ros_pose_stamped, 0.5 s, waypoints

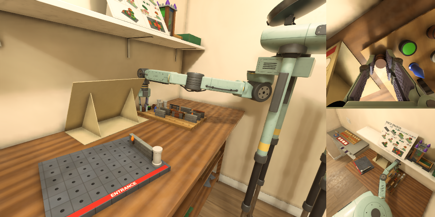R 817 341 40, 1 0 -100, -34 -94 0, 24. Base. Camera -10 969 355, 68 -68 -28, -69 -72 6
pose: {position: {x: 0.8168, y: 0.3408, z: 0.0398}, orientation: {x: -0.985, y: 0.172, z: -0.004, w: 0.000}}
gripper: {position: 0.0239}
base: {forward: 0.0000, left: 0.0000, turn_left: 0.000}

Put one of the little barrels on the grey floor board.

pose: {position: {x: 0.8021, y: 0.3311, z: 0.0946}, orientation: {x: -0.985, y: 0.172, z: 0.000, w: 0.002}}
gripper: {position: 0.0004}
base: {forward: -0.0002, left: 0.0000, turn_left: 0.000}
